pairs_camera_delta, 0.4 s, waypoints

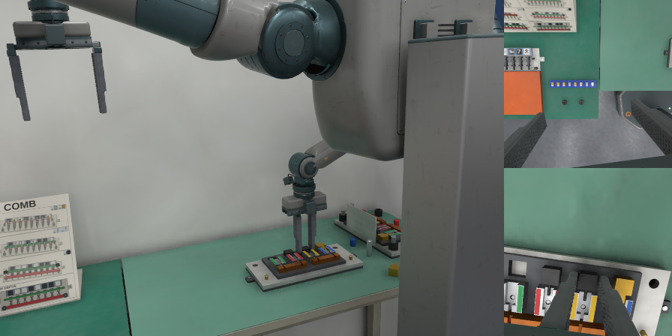R 165 243 1279, 5 97 25, 94 -13 32, 32. L -369 -114 819, 5 97 25, 88 -16 45, 128. Base. Camera 608, -5 -97 -25

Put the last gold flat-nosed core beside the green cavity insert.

R: position x=+62 y=-35 z=-39 rotation rx=+0.9 ry=+13.4 rz=+3.4 | L: position x=+0 y=+0 z=+0 rotation rx=+0.0 ry=+0.0 rz=+0.1 | base forward=+0 left=+1 turn_left=+0.1
